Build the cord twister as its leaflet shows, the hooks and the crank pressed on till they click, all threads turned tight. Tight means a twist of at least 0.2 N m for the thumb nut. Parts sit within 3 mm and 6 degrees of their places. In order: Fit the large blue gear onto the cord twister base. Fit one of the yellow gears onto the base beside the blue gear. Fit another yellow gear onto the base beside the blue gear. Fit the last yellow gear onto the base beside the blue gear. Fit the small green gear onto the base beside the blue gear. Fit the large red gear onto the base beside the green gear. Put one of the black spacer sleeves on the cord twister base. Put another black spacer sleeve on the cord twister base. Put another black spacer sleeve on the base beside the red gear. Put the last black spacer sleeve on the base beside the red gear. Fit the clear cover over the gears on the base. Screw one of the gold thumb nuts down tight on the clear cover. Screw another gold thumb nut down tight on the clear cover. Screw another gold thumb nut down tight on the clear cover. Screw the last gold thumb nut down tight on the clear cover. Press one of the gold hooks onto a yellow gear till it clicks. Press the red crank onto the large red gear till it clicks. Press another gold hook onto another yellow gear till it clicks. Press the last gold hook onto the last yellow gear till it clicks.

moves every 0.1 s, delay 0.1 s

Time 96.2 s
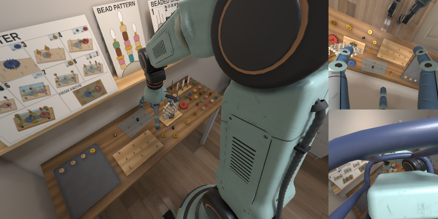C549 R492620346499600500417499444142t500418647i571541647m429541647e529513282 E466549

hold
E510498
E536492
E569485
E594479
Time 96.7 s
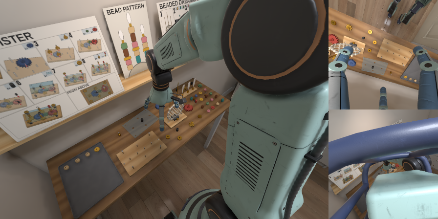C548 R507621346499600500411499454142t500418647i571541647m429541647e535513278 E473547

E602477
E587480
E557487
hold
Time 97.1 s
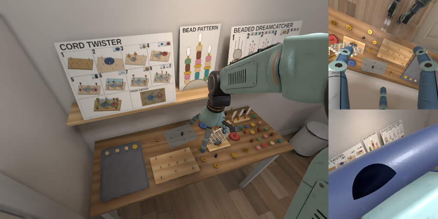C543 R549623335499600500401499489142t500418647i571541647m429541647e551515261 E493543

hold
hold
hold
hold
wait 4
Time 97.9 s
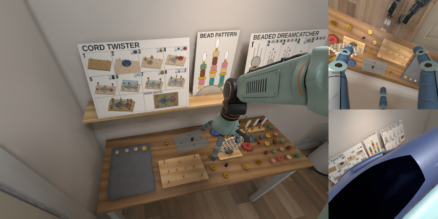C542 R556623332499600500400499495142t500418647i571541647m429541647e553516258 E497542

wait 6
R500499500t500505500i495497500m505497500
Rt500512500i490494500m510494500
R500499500i490494500m510494500
R500499500t500509499i491495499m509495499
Rt500506500i491495500m509495500
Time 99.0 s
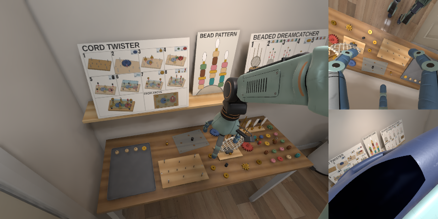C542 R556623332499600500400499495121t500431647i559534647m441534647e553516258 E497542

Rt500506500i490495500m510495500
R500499500t500506500i490494500m510494500
Rt500507500i490494500m510494500
Rt500508500i490494500m510494500
